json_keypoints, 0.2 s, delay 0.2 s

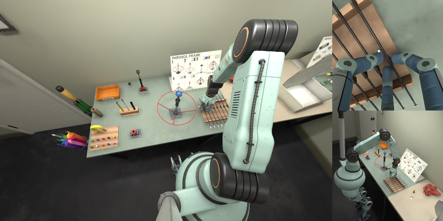R 371 -158 37, -18 0 -98, 85 50 -16, 17, tips 0 -17 147, 14 8 146, -14 8 146. Base. Camera 35 199 774, 45 -8 -89, -18 -98 0
{"arm": {"points": [392.9, -158.5, 155.1, 355.4, -167.5, 40.0, 386.4, -149.0, 34.2], "thumb": [0.0, -16.6, 146.6], "index": [13.9, 7.8, 145.9], "middle": [-14.3, 8.0, 145.8]}, "base": [0.0, 0.0, 0.000]}

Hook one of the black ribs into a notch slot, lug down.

{"arm": {"points": [391.5, -158.7, 151.5, 354.3, -167.6, 36.3, 384.8, -149.5, 30.7], "thumb": [0.0, -14.4, 146.8], "index": [12.9, 7.1, 146.7], "middle": [-12.6, 7.6, 146.7]}, "base": [-0.1, 0.0, 0.000]}
